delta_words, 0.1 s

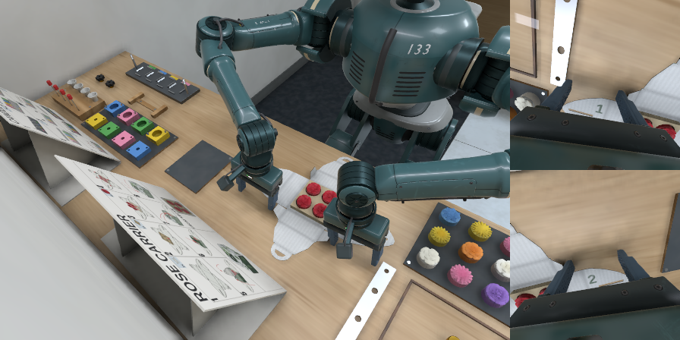R -57 636 461, -9 99 7, -80 -11 59, 80. L 149 636 308, 10 99 -7, -79 12 59, 81. Base. Camera 659, -7 76 65, 100 9 0

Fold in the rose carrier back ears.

R right 1 tipaway 0 L left 1 away 1 close 1
